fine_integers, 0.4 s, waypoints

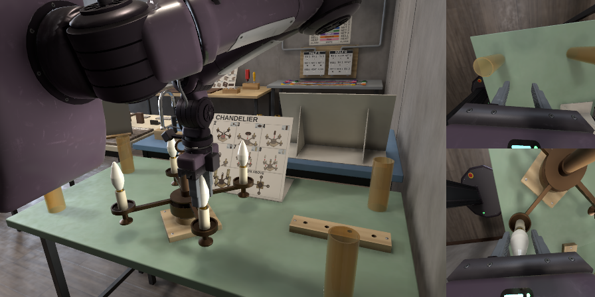R 340 -173 963, 1 0 -100, 100 -9 1, 45. L 510 405 1018, 0 0 -100, 96 -26 0, 46. Base. Camera -231 -474 1308, 87 37 -33, 37 -93 -5
33977,-17335,96344,23191,21124,181,4517,51047,40493,101833,-24943,-19032,20,4634,0,0,0

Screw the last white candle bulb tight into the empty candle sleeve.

33986,-17352,96315,23232,21079,169,2517,51048,40480,101840,-24944,-19033,11,4634,-9,1,-1
